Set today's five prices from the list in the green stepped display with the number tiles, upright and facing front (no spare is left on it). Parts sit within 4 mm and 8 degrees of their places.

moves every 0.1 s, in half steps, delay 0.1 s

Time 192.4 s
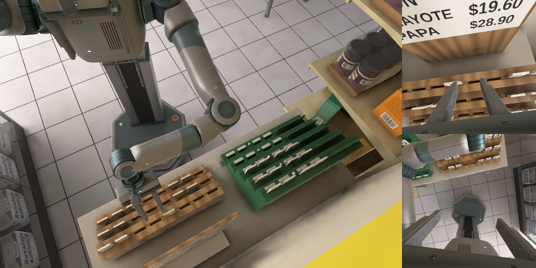C564 R434628372500600500401500486128e352575356 L454733283521590463412501452051e511678355

L378498435e370488453
L388504437e377488464
L406512442e385494472
L434518452e412500483
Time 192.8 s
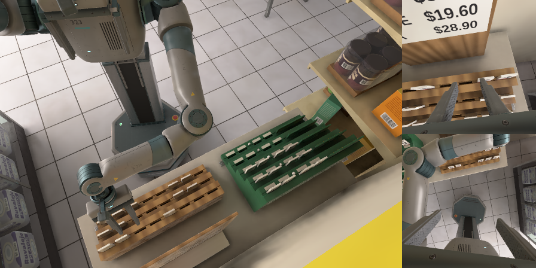C564 R433628372500600500401500486128e352575356 L435734272521590463412501452051e490676348

L459520464e439506493
L481514479e468504497
hold
hold
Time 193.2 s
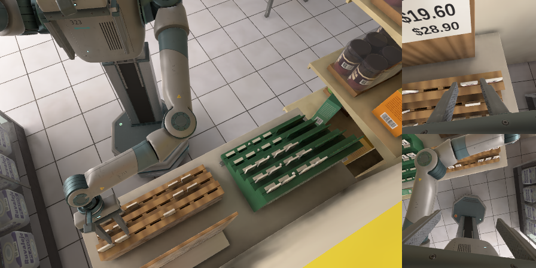C564 R433628372500600501401500486128e352575356 L430737268521590462412500452051e482677346

hold
hold
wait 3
L503498503
hold
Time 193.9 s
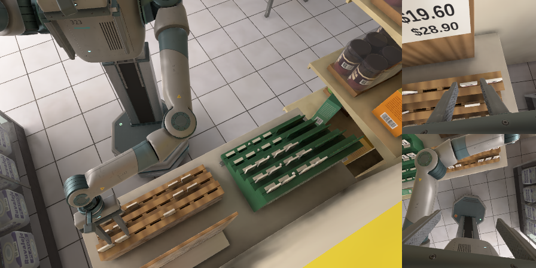C564 R434628372500600501401500486128e352575356 L430737267521590462412500452051e482677346

L503500503
hold
hold
hold
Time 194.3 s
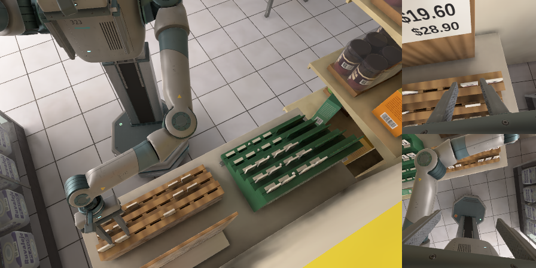C564 R434628372500600501401500486128e352575356 L430738267521590462412500452051e482677347

L503514497
L506532492
L509544489
L509544489
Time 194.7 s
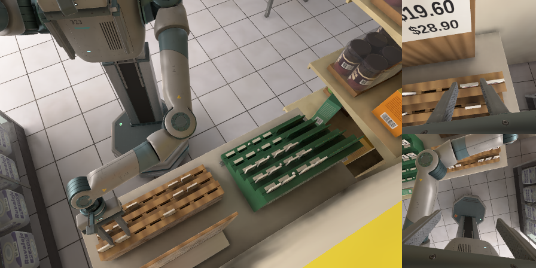C564 R434628372500600500401500486128e352575356 L431742266521590462412500452051e481679347

L506534492
L502522496
hold
hold
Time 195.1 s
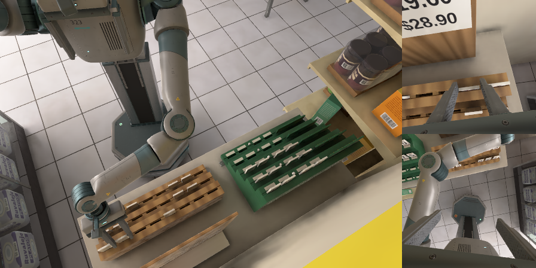C564 R434628372500600501401500486128e352575356 L432747265521590462412500452051e480681348

hold
L500498503500500500484
hold
hold
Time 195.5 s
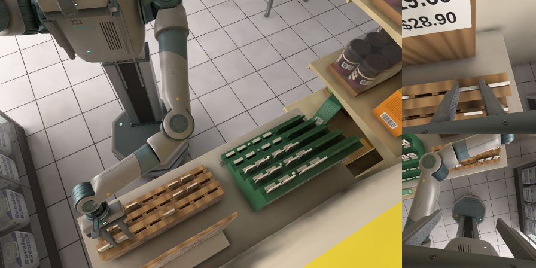C564 R434628372500600501401500486128e352575356 L432747265521590462412500452043e480681348

hold
L500496503499500499490
L500490503
L500482503
L500470503
L501458504
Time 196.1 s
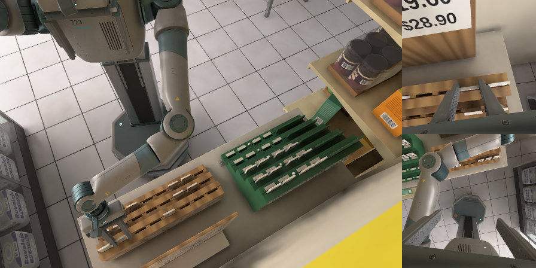C564 R434628372500600501401500486128e352575356 L431745265521590462412500452043e481681347

L499440514
L502428528e526466495
L516428550e550472501
L540440570e576482509
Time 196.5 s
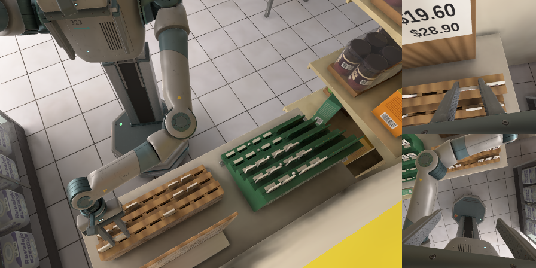C564 R433628372500600501401500486128e352575356 L431736267521590461412500452043e485676347

L572464581501500501500e604498521
L598484583e620508533
L617500583e632514547
L622506583e628516554
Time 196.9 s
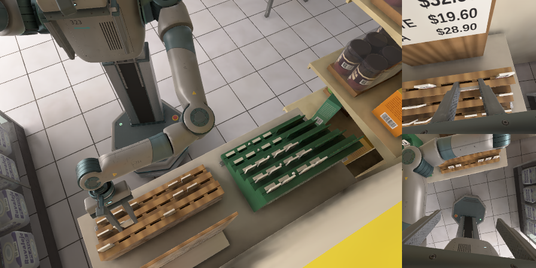C564 R433628372500600501401500486128e352575356 L443730280520590461412499452043e504676352

L622510583e626514561
L622510583e622512567
L622510583e620506574
L622510583
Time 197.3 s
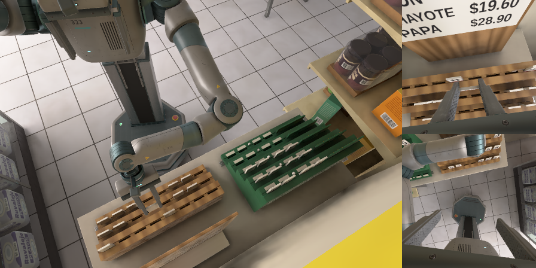C564 R434628372500600501401500486128e352575356 L466732295520590461412499452043e526678363

L622510583
L622508583
L621508582
L621508582e600486606
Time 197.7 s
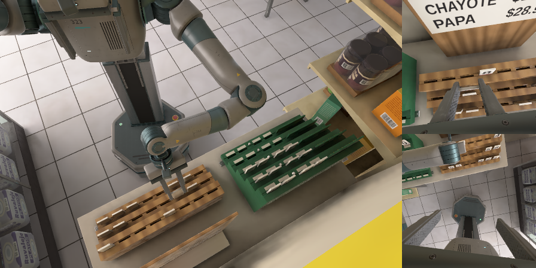C564 R434628372500600501401500486128e352575355 L485733307520590461412499452043e545678379

L620508580e594480612
L620508580e590474618
L618508581e582474625
L618508581e577468631
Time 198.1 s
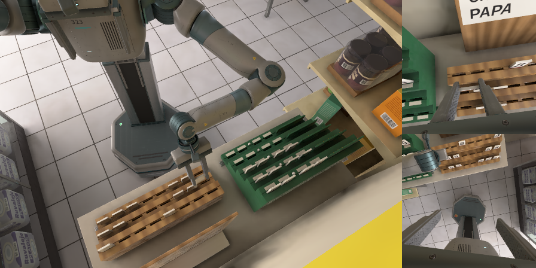C564 R434628372500600501401500486128e352575355 L505735320520590462412499452043e561675399

L618508581
L620506580
L620506580
L620506580
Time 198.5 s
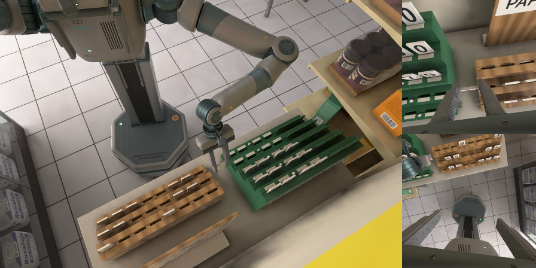C564 R434628372500600501401500486128e352575355 L526737333520590462412500452043e572668422

L620506580
L620506580
L620506583
L620508583
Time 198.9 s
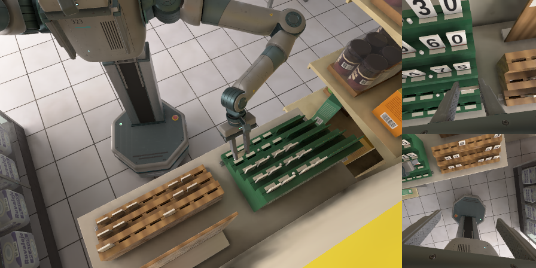C564 R434628372500600501401500486128e352575355 L546738346520590462412500452043e577659445

L618506581
L620508580
L621506579
L620510577e488454576
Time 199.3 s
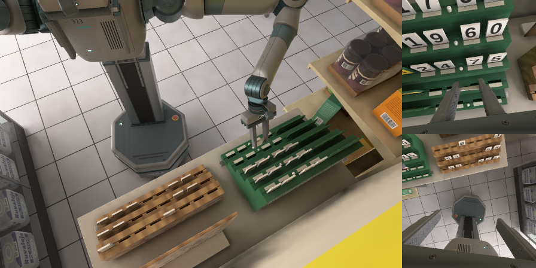C564 R434628372500600501401500486128e352575355 L567740360520590462412500452043e576648463

L613518561e491470555
L603530541
L577542516
L551548499
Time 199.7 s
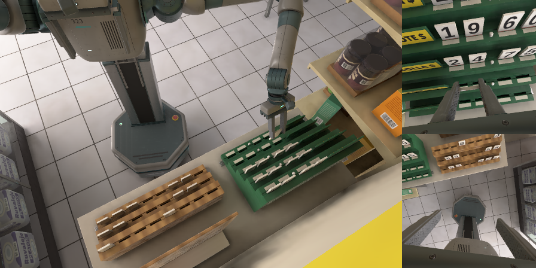C564 R434628372500600500401500486128e352575355 L585744369520590462412499452043e575644470

L524544491
L512534492
L503524497
L500516500
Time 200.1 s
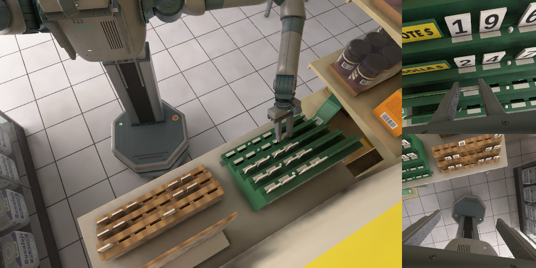C564 R434628371500600501401500486128e351575355 L591752368520590462412500452043e576647467

hold
hold
hold
hold
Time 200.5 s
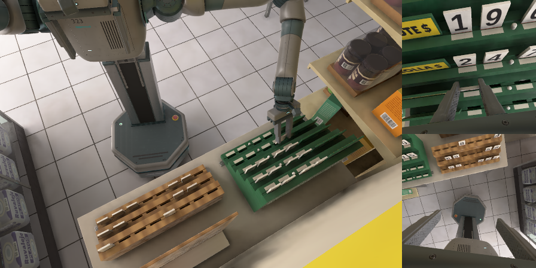C564 R434628372500600500401500486128e352575355 L591753368521590462412500452043e576648466

hold
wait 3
L496496501
hold
hold
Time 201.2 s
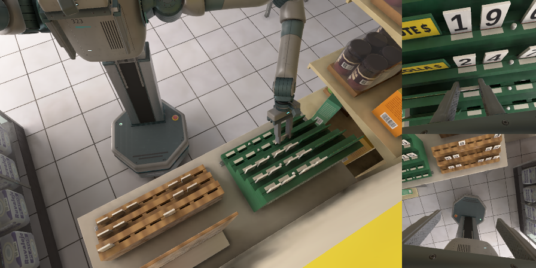C564 R434628372500600501401500486128e352575355 L591753368521590462412500452043e576648466

hold
L497502503
L499506501
L499512501
L499514501
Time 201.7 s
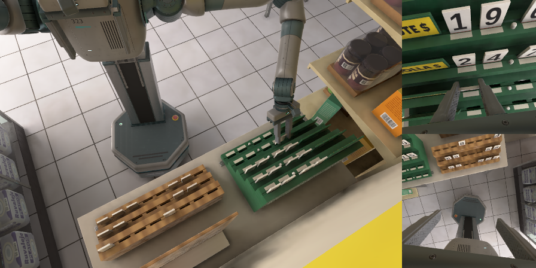C564 R434628372500600500401500486128e352575355 L591755368520590462412500452043e576648465

L497516503
L497518503
L497518503
L497514503
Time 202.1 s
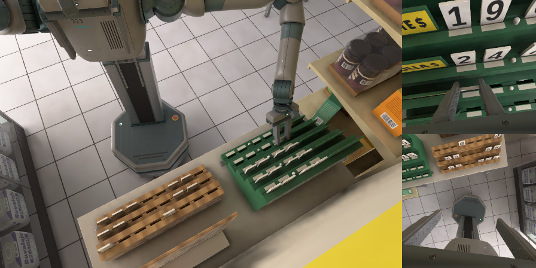C564 R434628372500600501401500486128e352575355 L591758368521590462412500452043e576649464

L499508501
hold
hold
L497498503
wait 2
L497498503500500500510
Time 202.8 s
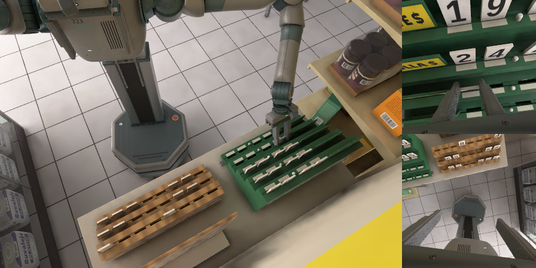C564 R434628372500600500401500486128e352575355 L591759368521590462412500452043e576650464

L499498501500500500508
hold
hold
L497490503
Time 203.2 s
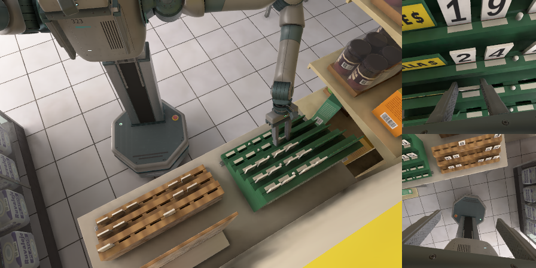C564 R434628372500600501401500486128e352575355 L591759368521590462412500452051e576650464

L494480505
L490458509
L482434516
L467424511
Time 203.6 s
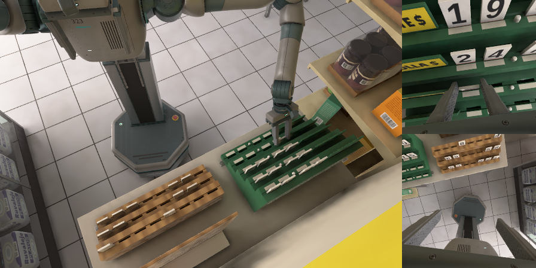C564 R434628372500600501401500486128e352575355 L590756368521590462412500452051e576647467

L441428495
L415446472
L395462447
L384476430
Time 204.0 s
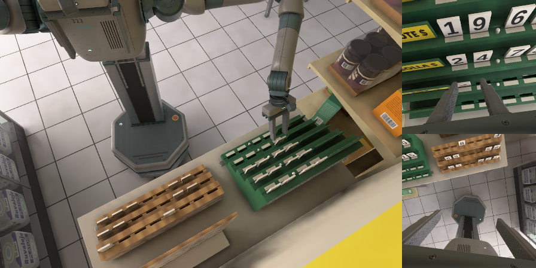C564 R434628372500600500401500486128e352575355 L580745367521590462412500452051e576646467

L380484423
L377484420
L377486420
L377484420
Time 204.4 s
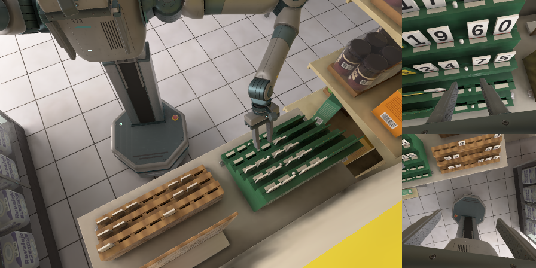C564 R434628371500600501401500486128e352575355 L560742354521590462412500452051e577656452

L376486421e488556375
L377484420e480554369
L377484420
L377486420
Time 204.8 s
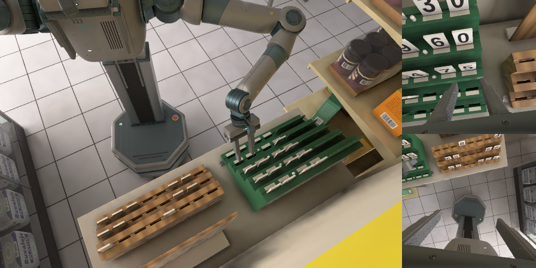C564 R434628372500600500401500486128e352575355 L540740340521590462412500452051e574665430

L379486421
L379486421
L377484423e436534363
L376484421
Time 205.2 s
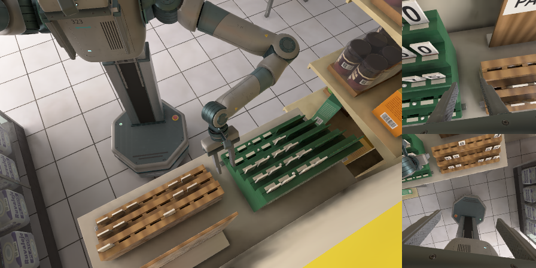C564 R434628372500600500401500486128e352575355 L520738326521590462412500452051e566673408

L377484420
L377486420
L376486421
L376486421e400514385
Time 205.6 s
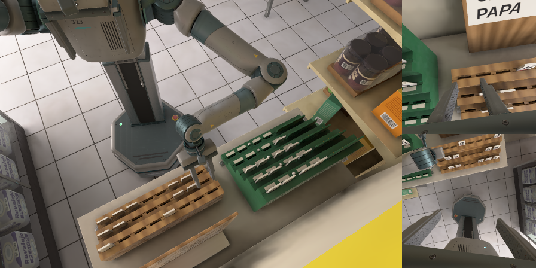C564 R434628372500600500401500486128e352575356 L500736312521590462412500452051e552678386

L376484421e394508391
L383490423e397502402
L396498425
L418506434
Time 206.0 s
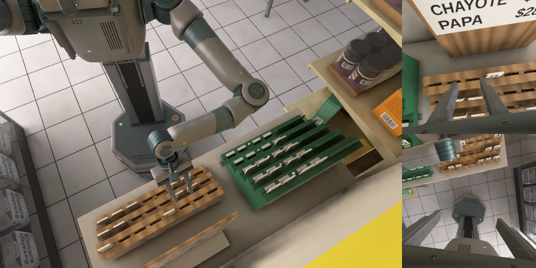C564 R434628372500600500401500486128e352575356 L480735299521590462412500452051e535678369

L446512450
L469512469
L486508485
hold
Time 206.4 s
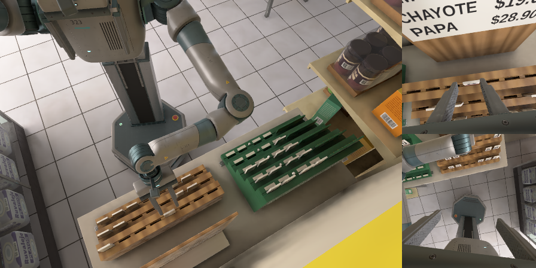C564 R434628372500600501401500486128e352575356 L471737290521590462412500452051e527680364

hold
hold
hold
hold
hold
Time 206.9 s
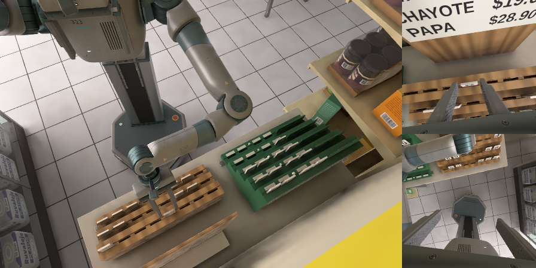C564 R434628372500600501401500486128e352575356 L471737290521590462412500452051e527680364

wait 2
L503518497
L506536492
L508548488
L505546487
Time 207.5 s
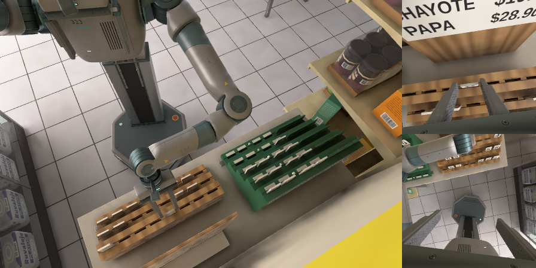C564 R434628372500600500401500486128e352575356 L472742289521590462412500452051e526682364

L503534492
L502522496
hold
hold
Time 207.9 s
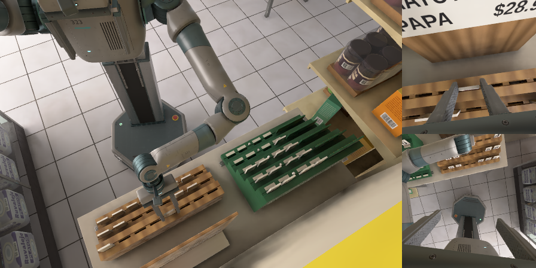C564 R434628372500600501401500486128e352575356 L473747287521590462412500452051e525685365

hold
L499498501500500500484
hold
hold
hold
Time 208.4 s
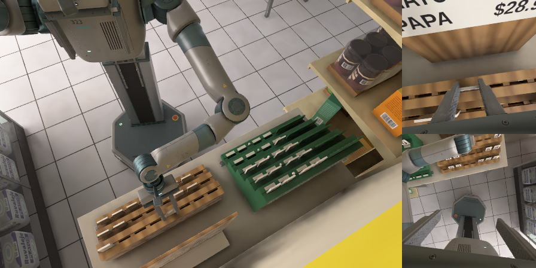C564 R434628372500600500401500486128e352575356 L473747287521590462412500452043e525685365

L497496503499500499490
L497490503499500499490
L497480503
L499468501500500500500
L498458504e505476493
